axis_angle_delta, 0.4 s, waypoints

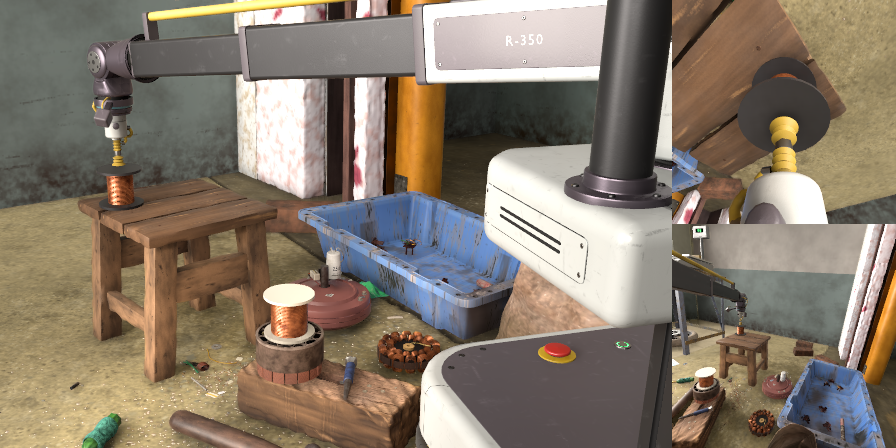R 914 567 364, 0 0 -100, 0 100 0, 40. Camera -623 593 737, 91 -27 -31, -28 -96 1

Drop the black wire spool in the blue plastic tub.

position: 0.0 0.0 -1.7; rotation: 0.86 -0.50 0.14 0.1; gripper: 0.0
